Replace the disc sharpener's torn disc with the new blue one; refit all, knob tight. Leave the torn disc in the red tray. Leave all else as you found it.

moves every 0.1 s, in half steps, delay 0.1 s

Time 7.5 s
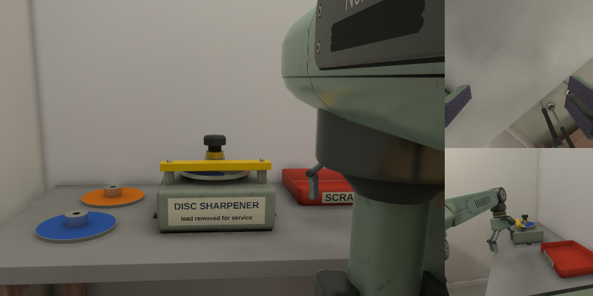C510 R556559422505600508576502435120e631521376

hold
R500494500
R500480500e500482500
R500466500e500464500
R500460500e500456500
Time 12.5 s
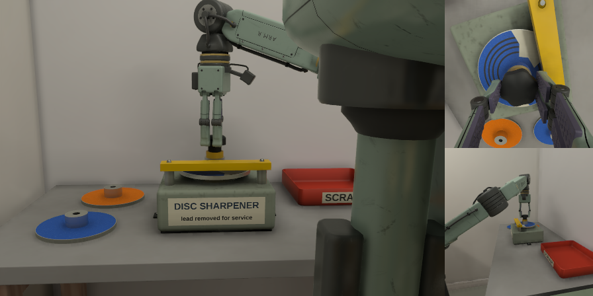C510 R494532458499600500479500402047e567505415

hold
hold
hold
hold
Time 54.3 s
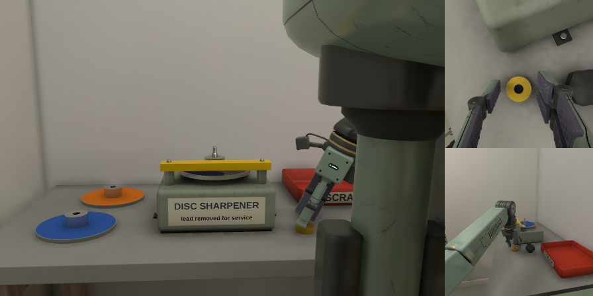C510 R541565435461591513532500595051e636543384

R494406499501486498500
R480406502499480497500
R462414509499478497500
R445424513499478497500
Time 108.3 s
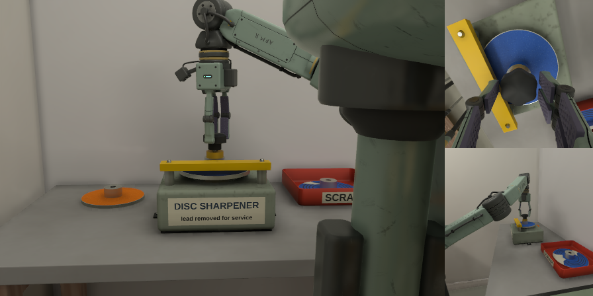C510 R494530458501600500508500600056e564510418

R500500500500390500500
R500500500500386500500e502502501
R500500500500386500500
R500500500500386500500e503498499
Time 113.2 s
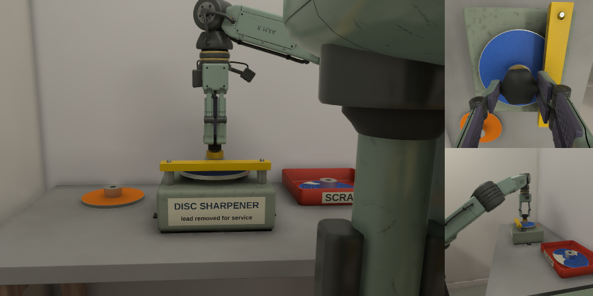C510 R494531458499600500503500400056e566500412

R500500500500492500500
R500500500500454500500
R500500500500412500500
R500500500500392500500
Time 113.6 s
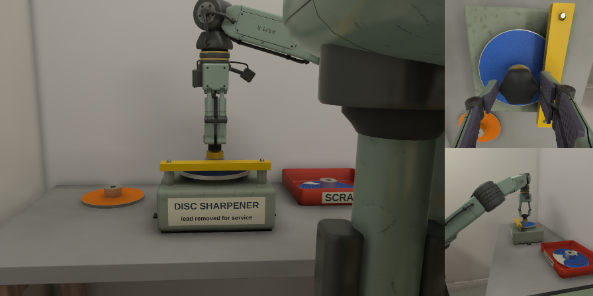C510 R494531458499600500525500403056e566502413

R500500500500388500500e497526517
R500500500500390500500
R500500500500388500500
R500500500500390500500
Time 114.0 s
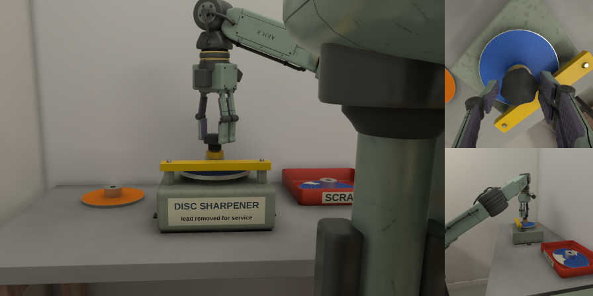C510 R494531458500600499588500453056e565506416

R500500500500388500500
R500500500500388500500
R500500500500386500500
R500500500502386501500e501506503
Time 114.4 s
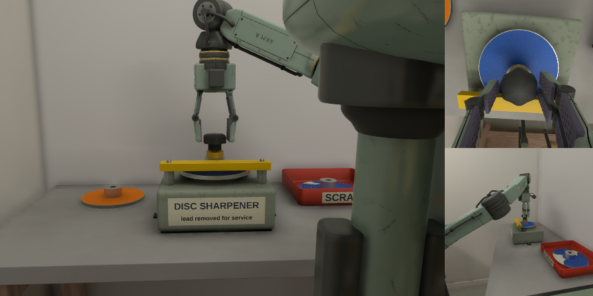C510 R494531458500600499594500533056e564510418

R500500500502386501500e500498500
R500500500500386500500
R500500500500390500500e500500500
R500502500500390500500
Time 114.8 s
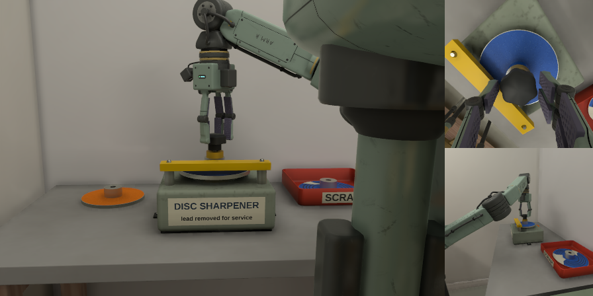C510 R494530458500600500538500593056e564510418

R500500500500390500500e501498498
R498500499500386500500
R500500500500388500500e503498499
R500500500500386500500
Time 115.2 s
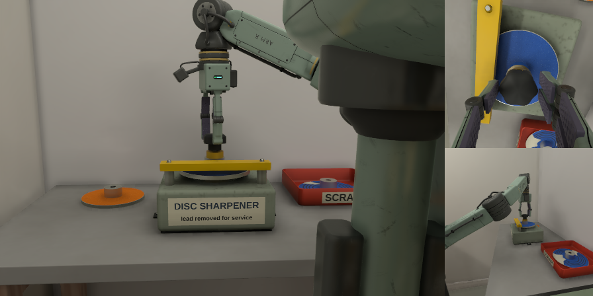C510 R494531458500600500457500591056e564510418

R500500500500390500500e501498498
R500500500500388500500
R500500500500388500500e503500499
R500500500500388500500
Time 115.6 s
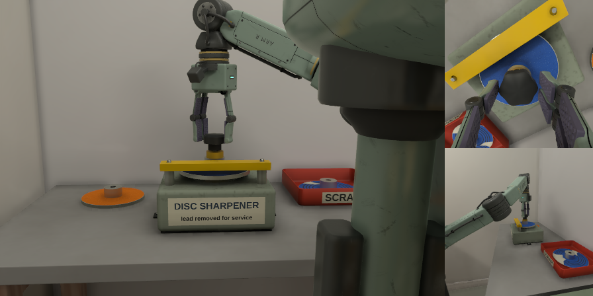C510 R494530458500600500405500530056e565511418

R500500500500388500500e501498498
R500500500500388500500
R500500500500396500500e501498498
R500500500500432500500
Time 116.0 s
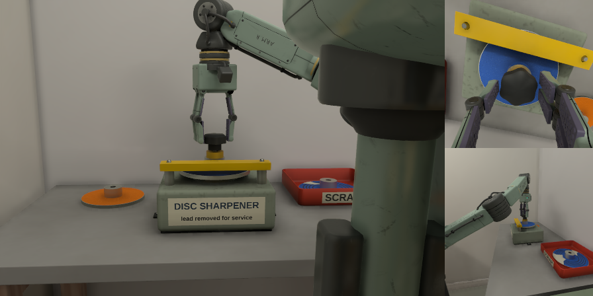C510 R494530458500600500413500450056e565511418

hold
hold
R500500500500500500500
hold
R500500500500500500488
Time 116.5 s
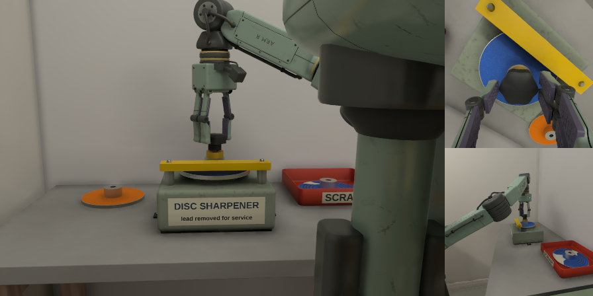C510 R494530458500600500425500434056e565511418

hold
hold
hold
R498500499500508500500
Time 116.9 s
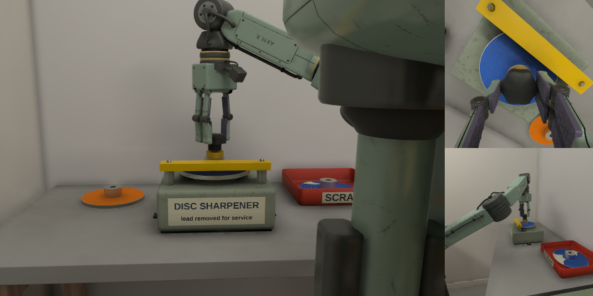C510 R494530458500600500425500434047e565510418

R498500499500546500500
R498500499500588500500
R498500499500608500500
R498500499500614500500
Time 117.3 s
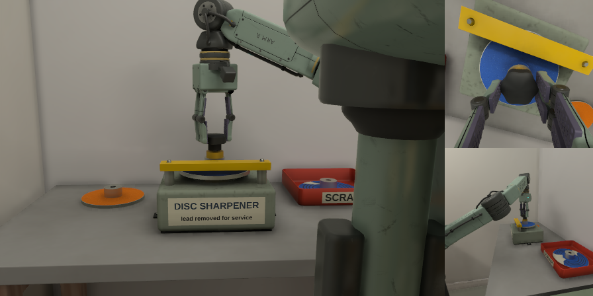C510 R495530458500600500402500481047e565508417

R498500499500614500500
R498500499500610500500
R498500499500612500500
R498500499500612500500
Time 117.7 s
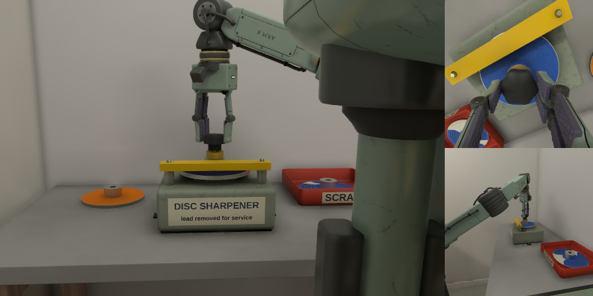C510 R495530458500600500420500560047e566504415

R497500501500612500500
R497500501500612500500e498492496
R497500501500612500500
R497500501500614500500e496504502
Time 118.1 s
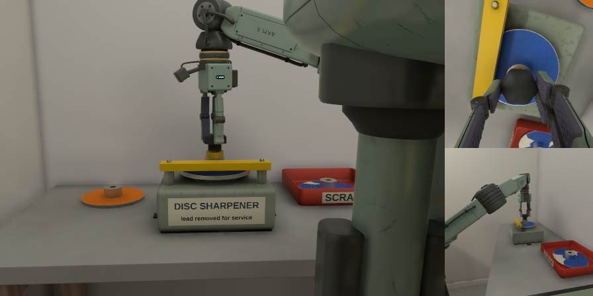C510 R495531458501600500490500600047e566502413

R499500502500614500500
R499500502500614500500e499504502
R499500502500614500500e499504502
R499500502500612500500
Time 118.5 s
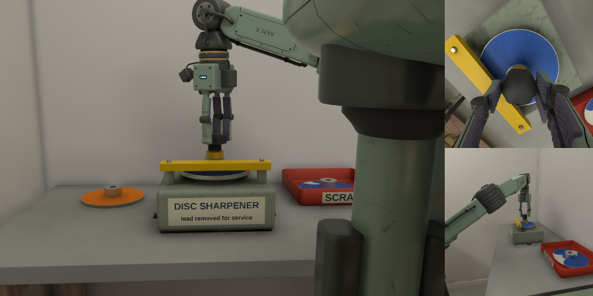C510 R494531458501600500568500573047e566502414

R499500502500610500500e499502502
R499500502500612500500
R499500502500612500500e502502501
R500500500500612500500e502502501
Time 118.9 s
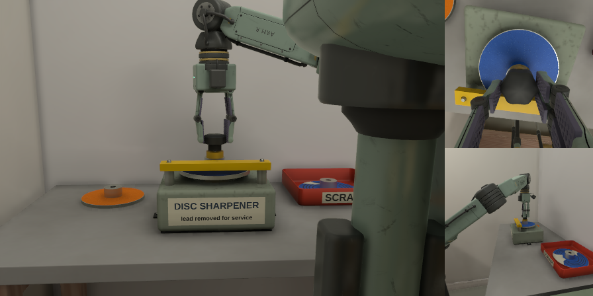C510 R494531458500600499600500500047e566502413

R500500500500612500500e501506503
R500500500500612500500e502502501
R500500500500612500500e503498499
R500502500500614500500e502502501
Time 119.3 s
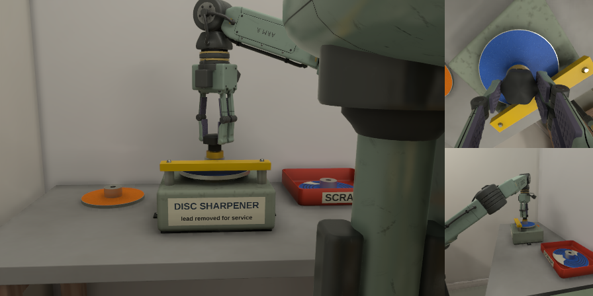C510 R494531458500600499567500426047e566502414

R500500500500612500500
R500500500500604500509
R500500500500566500500
R500500500500524500500
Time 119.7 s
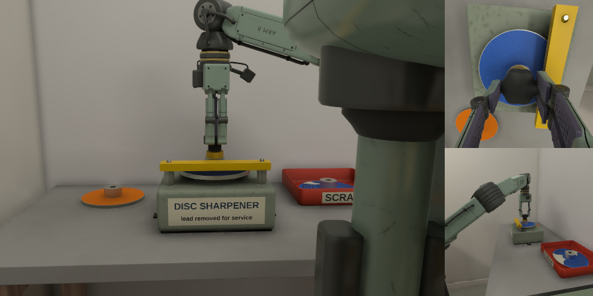C510 R494531458499600500505500400052e566500412

hold
R500500500500492500500
R500500500500452500500
R500500500500412500500
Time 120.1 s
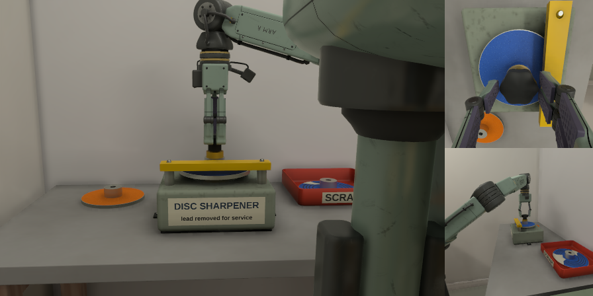C510 R494531458499600500516500401056e566501412

R500502500500390500500
R500500500500388500500
R500500500500386500500
R500500500500388500500e495526516
